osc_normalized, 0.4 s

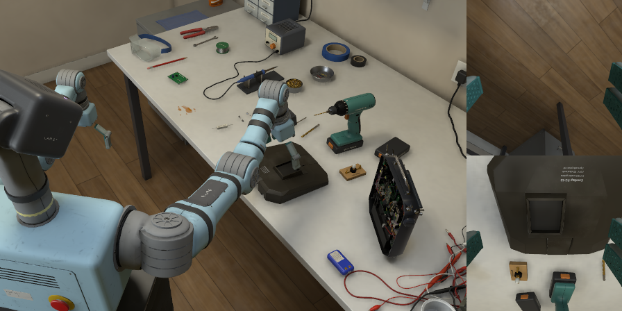R 569 -381 123, 13 -17 -98, 79 61 0, 120. L 552 212 73, 0 0 -100, 0 100 0, 120. Camera -433 -416 1043, 72 13 -68, 18 -98 0

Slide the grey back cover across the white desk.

[0.023, -0.022, -0.137, -0.005, -0.007, -0.014, -0.47, 0.000, 0.000, 0.000, 0.000, 0.000, 0.000, -1.00]
